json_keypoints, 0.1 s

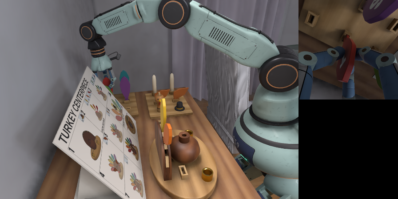R 548 -295 114, -8 -3 -100, -4 100 -3, 8, tips 0 -14 146, 9 6 145, -10 6 145. Base. Camera 427 559 481, -7 -88 -47, -99 11 -6
{"arm": {"points": [557.9, -291.7, 233.9, 548.5, -309.5, 114.8, 547.3, -281.5, 114.0], "thumb": [0.0, -14.1, 146.0], "index": [8.6, 5.9, 145.0], "middle": [-9.7, 6.1, 144.9]}, "base": [0.0, 0.0, 0.000]}

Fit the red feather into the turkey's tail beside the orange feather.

{"arm": {"points": [557.4, -286.9, 267.9, 547.6, -302.1, 148.8, 546.9, -282.1, 148.0], "thumb": [0.0, -1.6, 140.4], "index": [-4.9, -2.5, 137.1], "middle": [3.3, -1.9, 136.9]}}
